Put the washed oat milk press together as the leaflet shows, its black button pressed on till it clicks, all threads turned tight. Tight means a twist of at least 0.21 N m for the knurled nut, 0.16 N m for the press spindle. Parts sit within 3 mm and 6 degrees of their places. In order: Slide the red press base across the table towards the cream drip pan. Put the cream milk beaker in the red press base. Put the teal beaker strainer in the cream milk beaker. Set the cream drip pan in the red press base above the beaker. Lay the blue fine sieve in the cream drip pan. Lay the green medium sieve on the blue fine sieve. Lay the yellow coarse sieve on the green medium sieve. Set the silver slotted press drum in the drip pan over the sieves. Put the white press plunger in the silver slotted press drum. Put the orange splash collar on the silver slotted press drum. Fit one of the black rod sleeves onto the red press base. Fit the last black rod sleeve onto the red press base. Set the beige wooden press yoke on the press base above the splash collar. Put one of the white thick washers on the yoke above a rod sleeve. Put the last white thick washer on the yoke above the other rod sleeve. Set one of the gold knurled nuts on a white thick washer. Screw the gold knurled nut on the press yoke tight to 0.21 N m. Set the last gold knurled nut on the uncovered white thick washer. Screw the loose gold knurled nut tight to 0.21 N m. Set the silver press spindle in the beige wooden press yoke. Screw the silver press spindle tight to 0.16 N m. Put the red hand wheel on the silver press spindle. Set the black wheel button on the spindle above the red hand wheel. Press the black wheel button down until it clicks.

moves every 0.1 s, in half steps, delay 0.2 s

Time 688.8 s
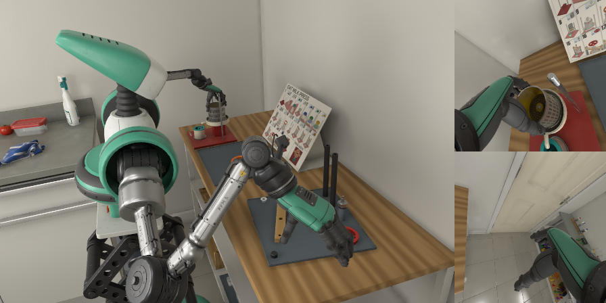C526 R536621390500600500592500460096t515488623i521606624m504606625r487607622l472604602e459635385 L476661709499600501422500437096t515508624i521395624m504396625r487400622l473403606e405600630

hold
Li500502501r500499500l499496498
L500496500
L500484500
L499472498
L499464498
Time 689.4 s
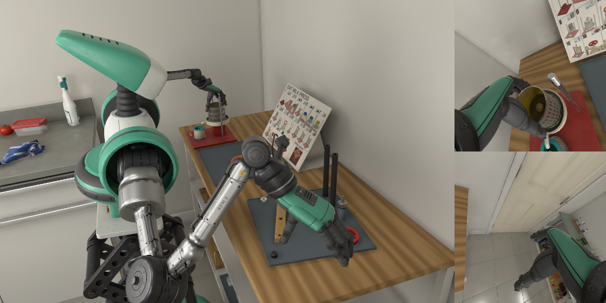C526 R536621390500600500592500460096t515488623i521606624m504606625r487607622l472604602e459635385 L476661709499600501422500437096t516511623i521395624m504395625r487394622l472397603e405600630

L498468501
L498480501
hold
hold
L502476495i500501500m500501500l500501500
